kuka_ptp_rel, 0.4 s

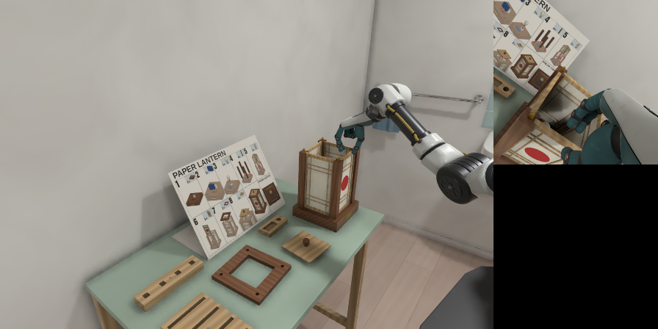R joints 50 27 71 34 -83 -18, 633 -421 279, 8 1 -100, 98 19 8, 26, tips 15 26 125, 24 67 126, 7 68 126, -10 40 66, -22 39 60. Torso joints 420. Base. Camera 41 470 714, 71 -56 -43, -63 -78 -4

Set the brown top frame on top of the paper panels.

PTP_REL {A1 3.81, A2 0.11, A3 0.35, A4 -0.51, A5 -4.05, A6 0.66}
GRIP(48.8)
SET_thumb({thumb_x 0.0, thumb_y -2.0, thumb_z 0.0})
SET_index({index_x 0.0, index_y 2.0, index_z 0.0})
SET_middle({middle_x 0.0, middle_y 2.0, middle_z 0.0})
